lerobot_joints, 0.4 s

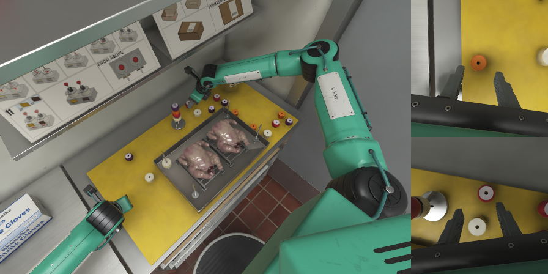R joints 96 48 -120 82 -89 41 16, 736 -342 83, 39 15 -91, 35 -94 0, 52. L joints 83 47 -105 119 -129 66 73, 561 175 78, 42 -8 -91, -18 -98 0, 48. Torso joints 745. Base. Camera 212 73 856, 38 -36 -86, -69 -72 0
{"right_j1.pos": 96.2, "right_j2.pos": 47.7, "right_j3.pos": -120.0, "right_j4.pos": 82.4, "right_j5.pos": -89.0, "right_j6.pos": 41.0, "right_j7.pos": 15.7, "right_grip.pos": 47, "left_j1.pos": 83.3, "left_j2.pos": 47.1, "left_j3.pos": -104.7, "left_j4.pos": 119.0, "left_j5.pos": -128.7, "left_j6.pos": 65.7, "left_j7.pos": 72.6, "left_grip.pos": 44, "t1.pos": 745.5, "forward.pos": 0.0, "left.pos": 0.0, "turn_left.pos": 0.0}

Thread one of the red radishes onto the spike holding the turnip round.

{"right_j1.pos": 94.4, "right_j2.pos": 46.4, "right_j3.pos": -119.1, "right_j4.pos": 77.9, "right_j5.pos": -87.4, "right_j6.pos": 40.6, "right_j7.pos": 13.6, "right_grip.pos": 47, "left_j1.pos": 83.3, "left_j2.pos": 47.1, "left_j3.pos": -104.7, "left_j4.pos": 119.1, "left_j5.pos": -128.7, "left_j6.pos": 65.8, "left_j7.pos": 72.7, "left_grip.pos": 44, "t1.pos": 745.5, "forward.pos": 0.0, "left.pos": 0.0, "turn_left.pos": 0.0}
